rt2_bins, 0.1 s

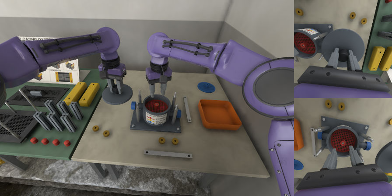R 588 -40 172, 0 -1 -100, -29 96 -1, 40. L 593 143 185, 0 -1 -100, 25 97 0, 29. Base. Camera 134 2 556, 74 1 -68, 1 -100 0

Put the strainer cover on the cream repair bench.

0 128 128 128 128 128 128 148 128 131 116 128 128 128 204 128 128 128
